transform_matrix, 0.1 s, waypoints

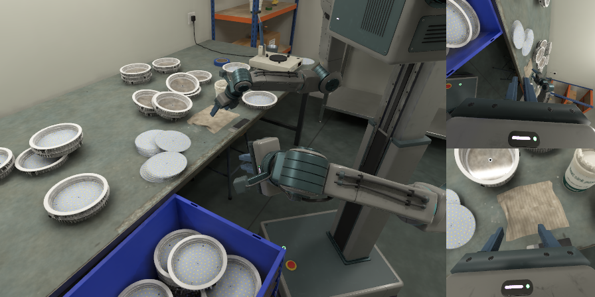R 426 -389 840, 32 -47 -82, -83 -56 -1, 74. L 463 172 1003, 24 -83 -51, 10 -50 86, 12. Camera 607 657 1412, -15 -79 -59, -98 19 -1
right matrix: 0.452 -0.831 0.324 0.426 -0.687 -0.556 -0.469 -0.389 0.570 -0.011 -0.822 0.840; gripper: 0.074
left matrix: 0.966 0.104 0.236 0.463 0.256 -0.502 -0.826 0.172 0.032 0.858 -0.512 1.003; gripper: 0.012

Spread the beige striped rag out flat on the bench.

right matrix: 0.246 -0.954 0.172 0.447 -0.806 -0.300 -0.510 -0.394 0.538 -0.013 -0.843 0.840; gripper: 0.100
left matrix: 0.964 0.110 0.241 0.463 0.263 -0.495 -0.828 0.172 0.028 0.862 -0.506 1.003
